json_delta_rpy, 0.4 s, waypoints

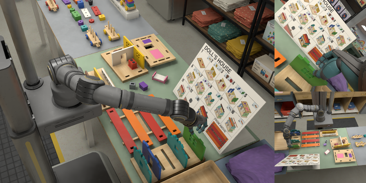R 458 -402 133, 0 -1 -100, 100 0 0, 17, tips 13 24 104, 20 54 105, 5 54 105. Base. Camera -93 -981 1103, 32 64 -70, 90 -45 0

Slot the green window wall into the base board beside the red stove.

{"arm": {"position": {"x": -0.3, "y": -0.5, "z": -26.9}, "grip": 0.20, "thumb": {"thumb_x": 0.1, "thumb_y": 0.0, "thumb_z": 0.6}, "index": {"index_x": -0.1, "index_y": 0.1, "index_z": -0.1}, "middle": {"middle_x": 0.0, "middle_y": 0.1, "middle_z": 0.0}}, "base": {"forward": -0.1, "left": 0.0, "turn_left": 0.0}}
